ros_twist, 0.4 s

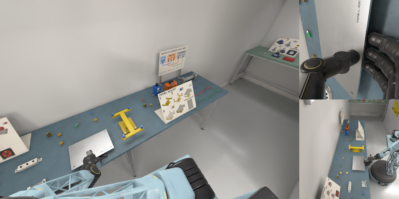R 507 407 50, 76 10 -65, -64 -9 -76, 12, tips 0 7 164, 30 42 179, 0 42 179, -30 42 179. Base. Camera 16 170 928, 68 -30 -67, -40 -92 0

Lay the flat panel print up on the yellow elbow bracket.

twist: {linear: {x: 0.070, y: 0.010, z: 0.017}, angular: {x: 0.02, y: -0.34, z: 0.00}}
gripper: {position: 0.004}
thumb: {thumb_x: 0.000, thumb_y: 0.000, thumb_z: 0.000}
index: {index_x: 0.000, index_y: -0.015, index_z: -0.003}
middle: {middle_x: 0.000, middle_y: -0.028, middle_z: -0.005}
ring: {ring_x: 0.000, ring_y: -0.043, ring_z: -0.006}
cmd_vel: {linear: {x: 0.000, y: 0.000}, angular: {z: 0.000}}
